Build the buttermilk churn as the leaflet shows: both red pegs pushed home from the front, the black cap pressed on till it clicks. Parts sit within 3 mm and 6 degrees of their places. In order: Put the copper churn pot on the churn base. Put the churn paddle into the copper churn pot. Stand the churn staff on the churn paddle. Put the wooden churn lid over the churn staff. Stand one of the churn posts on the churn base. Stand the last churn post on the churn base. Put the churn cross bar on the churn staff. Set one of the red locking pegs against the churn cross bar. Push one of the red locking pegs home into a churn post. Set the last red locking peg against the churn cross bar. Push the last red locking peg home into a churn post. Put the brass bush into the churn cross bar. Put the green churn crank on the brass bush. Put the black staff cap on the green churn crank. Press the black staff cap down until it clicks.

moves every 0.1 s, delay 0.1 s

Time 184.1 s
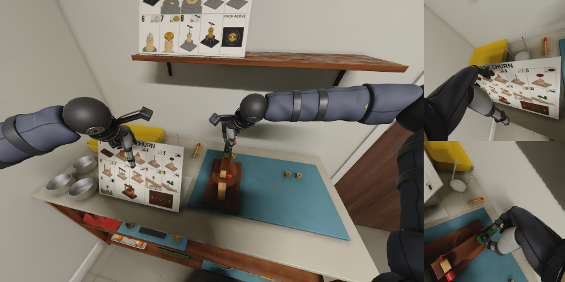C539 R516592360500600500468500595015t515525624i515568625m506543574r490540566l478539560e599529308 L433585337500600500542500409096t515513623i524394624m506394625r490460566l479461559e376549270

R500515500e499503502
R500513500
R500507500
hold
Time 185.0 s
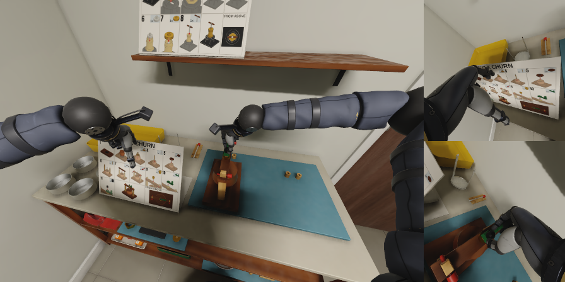C539 R516599360500600500468500595010t515529624i515565625m506543574r490540566l478539560e598532310 L433584337500600500542500409096t515513623i524394624m506394625r490460566l479461559e376549270

Ri500496500
Rt500503500i500496500
Rt500502499i500498499
Rt500508497i501492497m500500498r500500498l501500498
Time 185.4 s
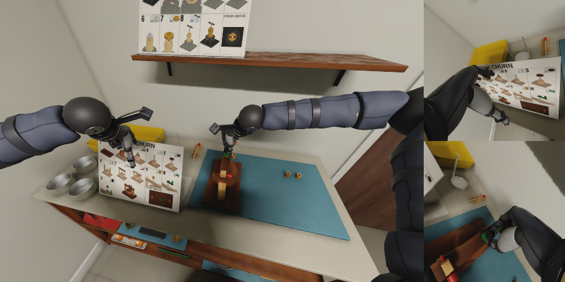C539 R516599360500600500468500595007t515530624i515563626m506543574r490540566l478539560e598532310 L433584337500600500542500409096t515513623i524394624m506394625r490460566l479461559e376549270

Rt501515495i502486495m500500497r500500497
Rt501516495i502485495m500500497l501500497
Rm500500497r500500497
Rm500500497r500500497l501500497
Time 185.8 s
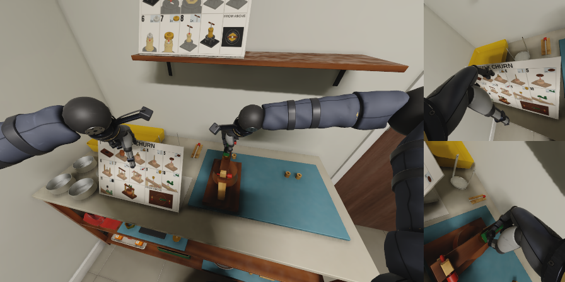C539 R516599360500600500468500595005t515532623i516561625m506544571r490540563l479539557e598532310 L433584337500600500542500409096t515513623i524394624m506394625r490460566l479461559e376549270

Rm500500497r500500497
Rm500500497r500500497l500500498
Rm500500497r500500497l500500498
hold
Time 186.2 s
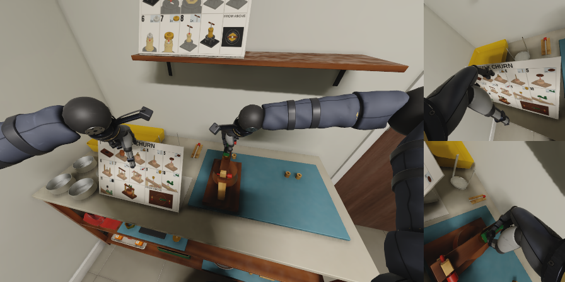C539 R516599360500600500468500595005t515532624i516561625m506544568r491540559l479539554e598532310 L433584337500600500542500409096t515513623i524394624m506394625r490460566l479461559e376549270

Rm500500497r499501498l500501498
hold
hold
R501500499t502515495m500501498r500501499l500501499
R501501498
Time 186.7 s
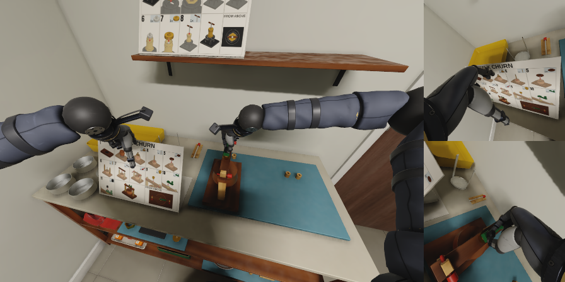C539 R516599360500600500468500595005t515532624i516561625m507544564r490541557l479540552e598532310 L433584337500600500542500409096t515513623i524394624m506394625r490460566l479461559e376549270

R501502498501500501500
R501502499r500502499l500501500
hold
hold
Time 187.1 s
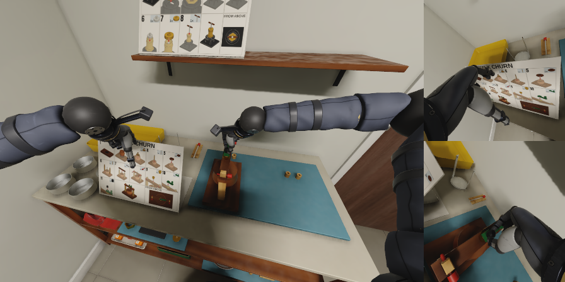C539 R516599359499600501468499595005t515533623i516561625m507545563r490543556l478542551e599532309 L433584337500600500542500409096t515513623i524394624m506394625r490460566l479461559e376549270

hold
Rt501507498i501493498
Rt500499500i500499500
Rt500499500i500501500
Rt500498500i500503500
Rt500497500i500504500
hold
Rt500497500i500502500m500499503r500498502l500499502
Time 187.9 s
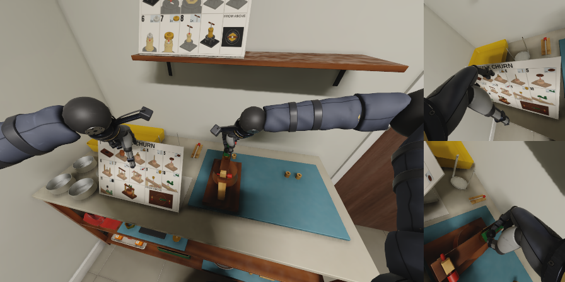C539 R516600359499600501468499595010t515529624i515564625m507545563r490543556l478542551e599532309 L433584337500600500542500409096t515513623i524394624m506394625r490460566l479461559e376549270

Ri500502500m500499506r500499504
Rt500498500i500502500m500500507r500497504l501498505
Rt500498501r500499506l500499504
Rm500501504r500499503l500500503
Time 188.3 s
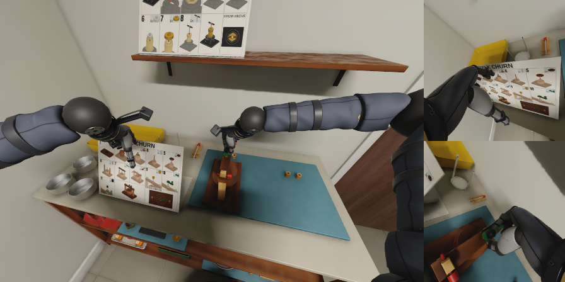C539 R516600359499600501468499595014t515527623i515567625m507544568r490541559l478540554e599532309 L433584337500600500542500409096t515513623i524394624m506394625r490460566l479461559e376549270

Rr500500502l500500502
R500496499i499501500r500500502
R500488499m499500502l500500502
R500484499502500500500r500500502
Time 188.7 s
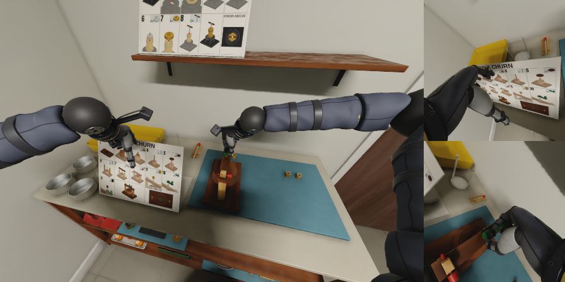C539 R516599359499600501468499595016t515525624i515568625m507545572r490540563l478540557e599532309 L433584337500600500542500409096t515513623i524394624m506394625r490460566l479461559e376549269

R501487499506500502500r500500502l501500501
R501492498509500503500m500499501l501499501
R502495497511500503500
R502497497510500503500
